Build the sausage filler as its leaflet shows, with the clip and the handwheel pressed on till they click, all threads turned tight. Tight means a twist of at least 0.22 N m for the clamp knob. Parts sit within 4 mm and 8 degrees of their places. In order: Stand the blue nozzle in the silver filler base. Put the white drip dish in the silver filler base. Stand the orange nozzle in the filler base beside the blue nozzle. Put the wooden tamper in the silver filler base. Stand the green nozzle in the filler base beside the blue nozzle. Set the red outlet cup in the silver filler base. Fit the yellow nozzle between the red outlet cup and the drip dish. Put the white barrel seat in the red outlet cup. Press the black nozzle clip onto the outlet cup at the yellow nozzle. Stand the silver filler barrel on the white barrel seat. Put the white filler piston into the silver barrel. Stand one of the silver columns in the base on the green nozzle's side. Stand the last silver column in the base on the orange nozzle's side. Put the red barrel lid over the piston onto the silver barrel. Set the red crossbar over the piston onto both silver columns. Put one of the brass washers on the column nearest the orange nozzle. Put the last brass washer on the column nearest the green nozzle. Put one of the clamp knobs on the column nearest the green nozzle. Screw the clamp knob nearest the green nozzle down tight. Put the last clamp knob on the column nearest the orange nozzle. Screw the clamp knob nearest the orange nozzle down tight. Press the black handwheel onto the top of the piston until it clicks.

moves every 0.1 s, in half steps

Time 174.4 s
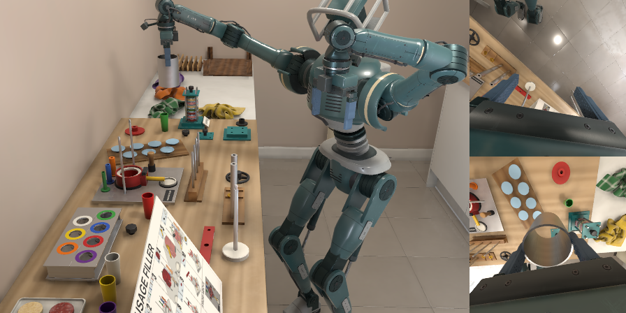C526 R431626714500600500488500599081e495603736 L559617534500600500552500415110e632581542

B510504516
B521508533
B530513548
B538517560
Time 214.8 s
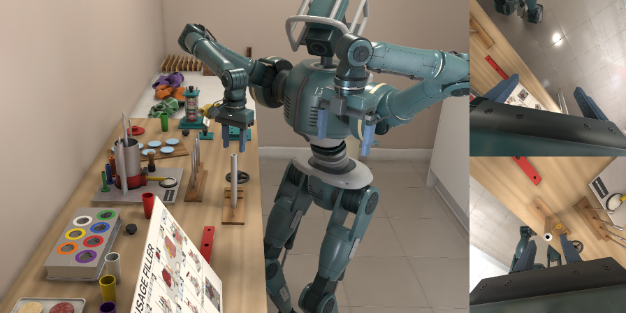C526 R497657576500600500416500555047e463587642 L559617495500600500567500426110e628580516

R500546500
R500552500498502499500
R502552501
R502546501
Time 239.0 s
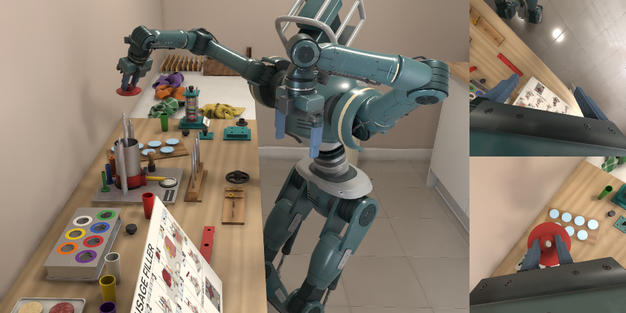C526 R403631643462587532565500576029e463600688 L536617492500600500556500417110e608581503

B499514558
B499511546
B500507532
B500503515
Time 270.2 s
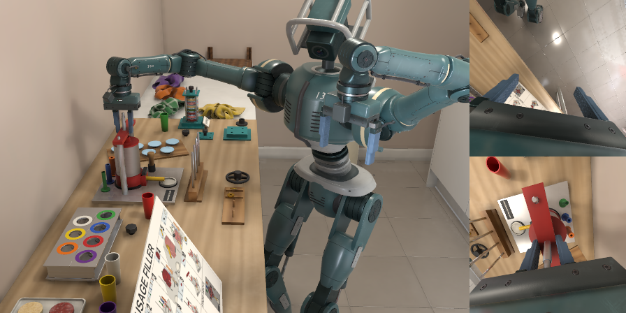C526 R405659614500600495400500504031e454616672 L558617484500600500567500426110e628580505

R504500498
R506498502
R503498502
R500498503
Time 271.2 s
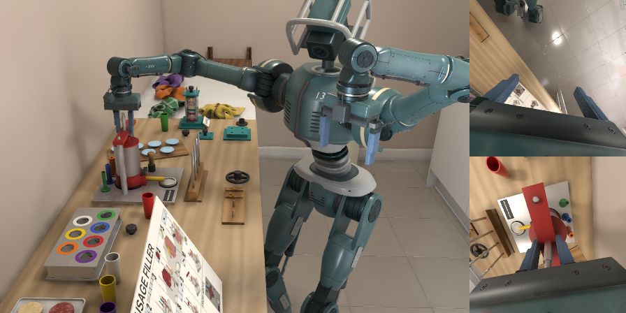C526 R406659614500600495400500504031e454616673 L558617484500600500567500426110e628580505

hold
hold
hold
R500500500500500500512
hold
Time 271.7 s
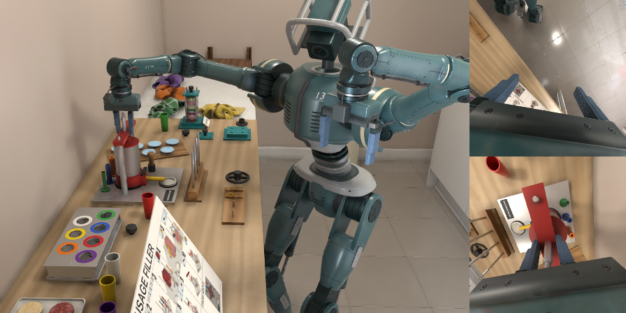C526 R406659614500600495400500504034e454616673 L558617484500600500567500426110e628580505

hold
hold
R500492500
R500474500
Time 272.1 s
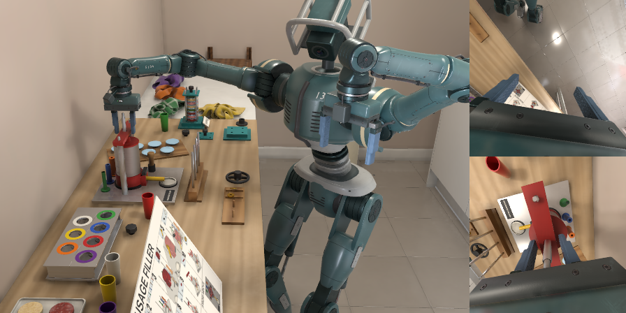C526 R406659614500600495400500504043e454616673 L558617484500600500567500426110e628580505

R500448500
R500420500
R501406498
R501404496500502500500
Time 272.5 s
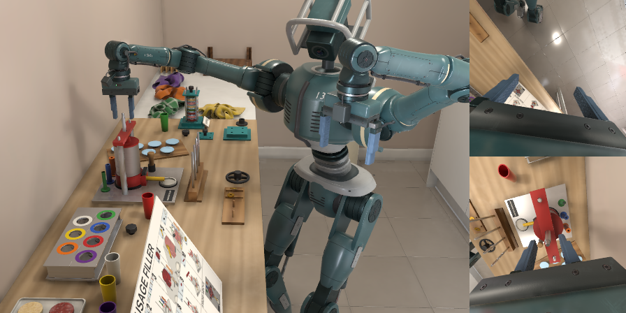C526 R406643614500600495400500504043e454611670 L558617484500600500567500426110e628580505

R511424488500506500486
R526452472500514500500
R540484460503520500475e503484490
R545508451503524500500
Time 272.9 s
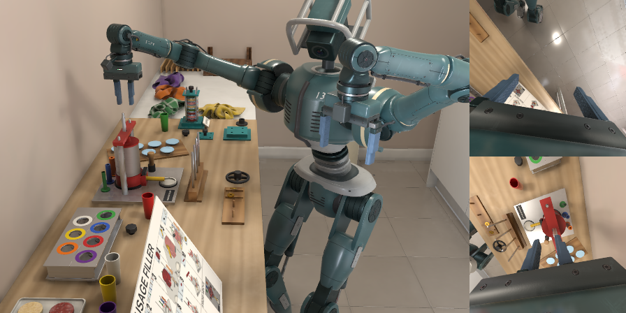C526 R411632608500600495401501513023e454606665 L558617484500600500567500426110e628580505

R554524443502526501500
R562540436500530500500
R568548431501534498504
R568552431501534498500
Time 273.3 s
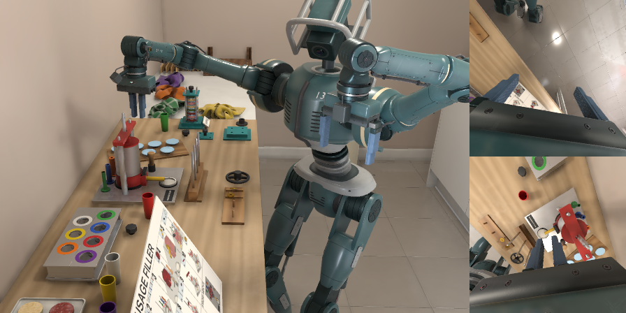C526 R423640595499600497406500534018e453607663 L558617484500600500567500426110e628580505

R569552429500534500506
R569552429500536500500e494500461
R566552430501534498503e495496452
R566552430501534498500
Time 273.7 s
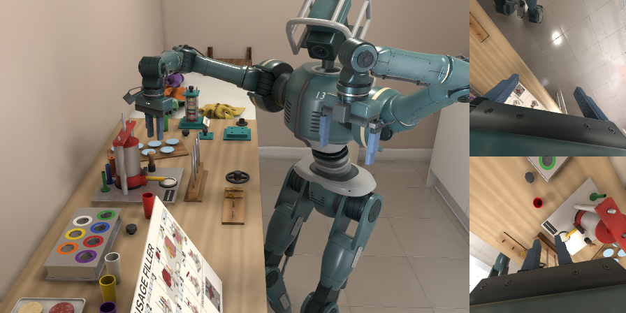C526 R438651580499600498418500557027e452607654 L558617484500600500567500426110e628580505

R568552431501534498504
R568552431500534500500
R566552430500534500504
R568552431500534497500
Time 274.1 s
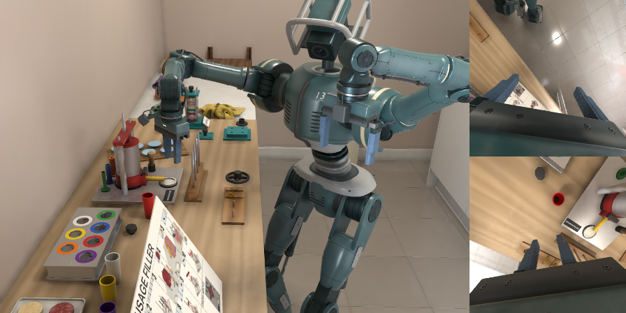C526 R453662564498600499435499576035e452609640 L558617484500600500567500426110e628580505

R568552431500536497504
R568552431501534498500e515508422
R565550431500532500503e521506421
R563548434500532500500
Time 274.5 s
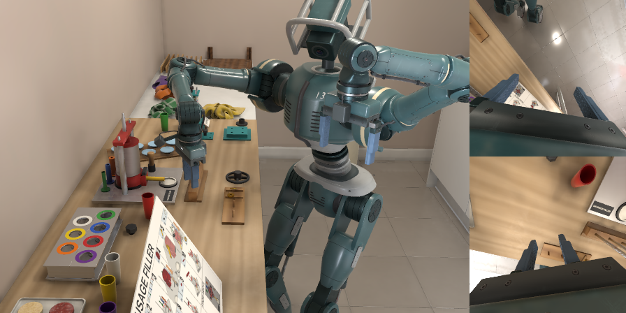C526 R467674549500600500455500590042e455611623 L558617484500600500567500426110e628580505

R551540448498526499500
R536526464498518499500
R521514478498510499500
R509506491500504500500
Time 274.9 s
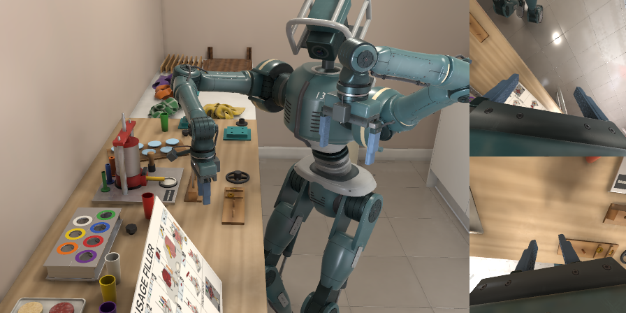C526 R476680541500600500469500595042e458614613 L558617484500600500567500426110e628580505

R501502498
R500500500500500500500
hold
B498499501
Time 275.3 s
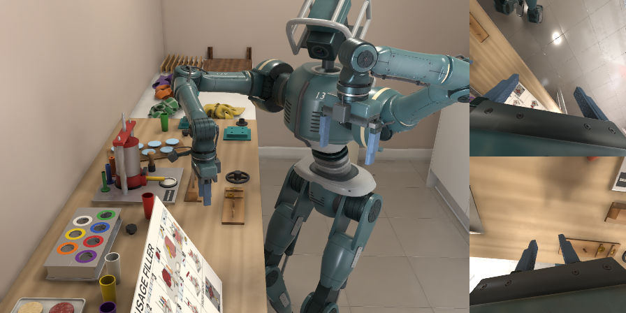C526 R476680540500600500470500595042e458614613 L558617484500600500567500426110e628580505

B493494503
B486488507
R499498504 B478482511
B471476515
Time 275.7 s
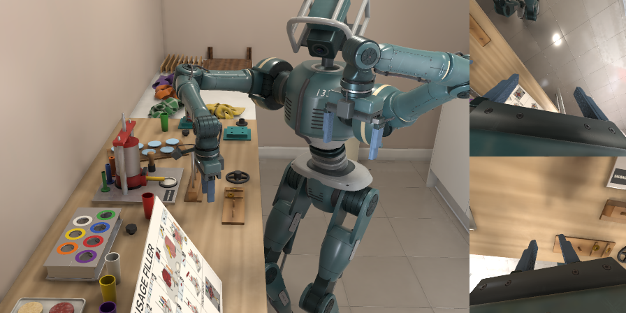C526 R479680547500600500467500594042e459614617 L563617493500600501569500428110e631580513

B466471518
B462468520
B459466521
B458464522
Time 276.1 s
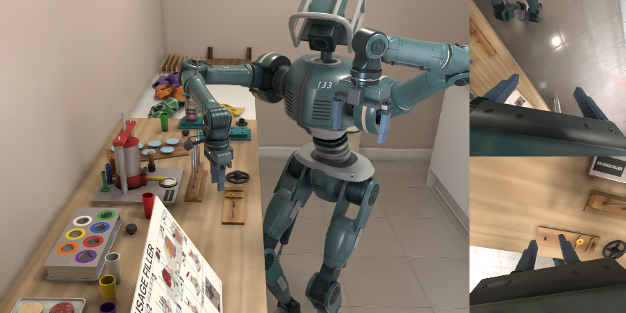C526 R486680563500600500462500592042e462614632 L572617514500600500573500432110e639580538

B457463522
B458464522
B460467520
B464470519
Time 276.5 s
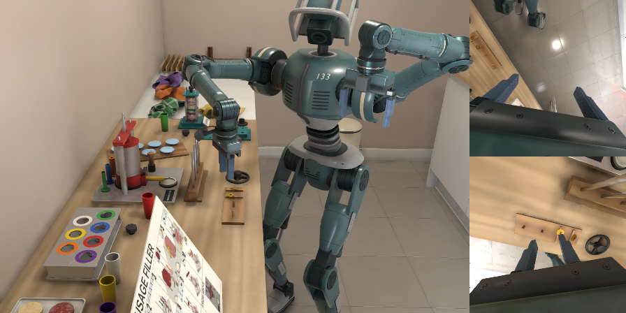C526 R492680581500600500456500590042e463614648 L581616538500600500578500437110e646580566

B469475516
B475479513
B482485509
B489491506
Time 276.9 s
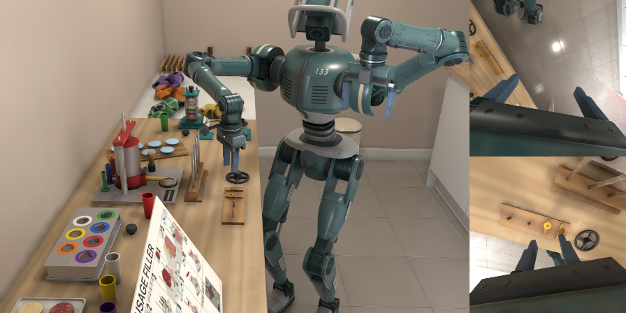C526 R494680591500600500453500588042e464614658 L586616551500600500580500440110e650580583

hold
hold
hold
hold
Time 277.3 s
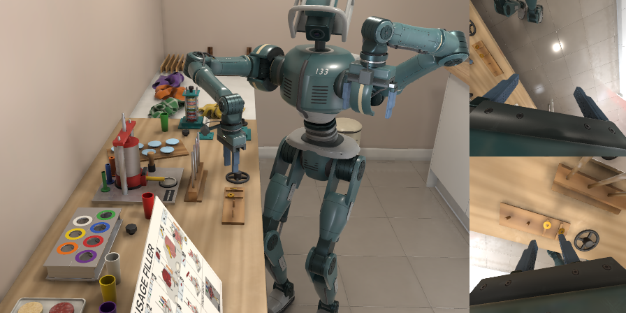C526 R495680591500600500452500588042e464614659 L586617550500600500580500440110e651580585

hold
hold
hold
R500516500
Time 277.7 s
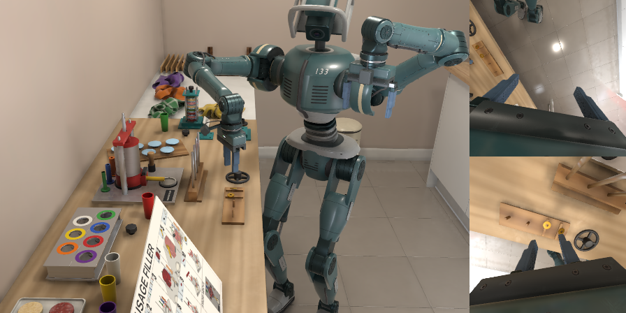C526 R495680591500600500452500588042e464614659 L586617551500600500580500440110e650580585

R501536498
R500558497
R500566497
R500556500
